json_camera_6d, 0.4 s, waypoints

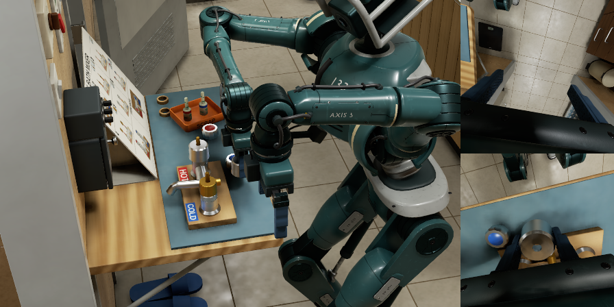R 28 32 1954, 4 81 59, 18 57 -80, 50. L 73 95 1331, 4 80 59, 19 58 -80, 110. Base. Camera 1263, -4 -80 -59
{"right": {"position": [0.028, 0.032, 1.954], "rotation": [0.982, -0.138, 0.126, 0.183, 0.574, -0.798], "gripper": 0.050}, "left": {"position": [0.073, 0.095, 1.331], "rotation": [0.981, -0.143, 0.130, 0.189, 0.576, -0.795], "gripper": 0.110}, "base": [0.000, 0.000, 0.000]}

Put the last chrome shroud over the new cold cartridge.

{"right": {"position": [-0.007, -0.016, 1.868], "rotation": [0.982, -0.141, 0.125, 0.183, 0.574, -0.798], "gripper": 0.040}, "left": {"position": [0.073, 0.095, 1.331], "rotation": [0.981, -0.143, 0.129, 0.188, 0.576, -0.795], "gripper": 0.110}, "base": [0.000, 0.000, 0.000]}
